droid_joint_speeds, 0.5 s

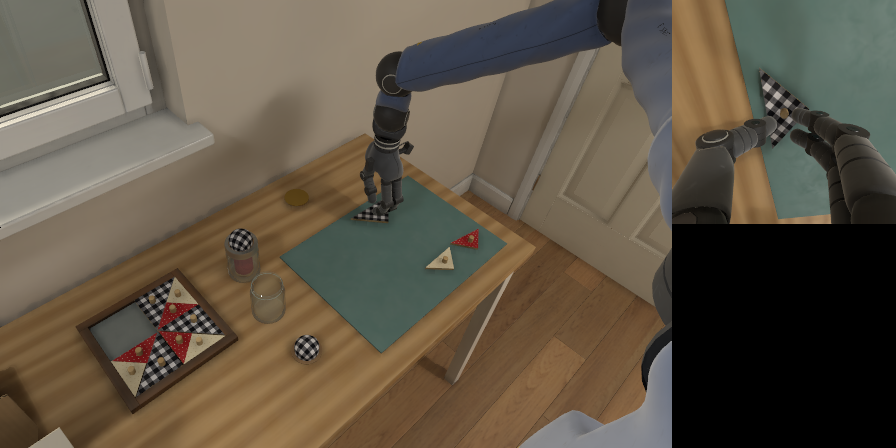R joints 85 80 -117 88 -58 0 -52, 560 -778 818, 0 1 -100, -86 51 1, 18, tips 0 -21 177, 15 19 178, -15 20 178. Torso joints 830. Camera 266 100 1691, 29 -63 -72, -88 -47 6

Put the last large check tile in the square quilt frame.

[-0.10, -0.05, -0.01, -0.07, 0.11, 0.02, 0.00, 0.96, 0.000, 0.014, 0.000, 0.000, -0.011, -0.001, 0.000, -0.008, 0.000, 0.000]
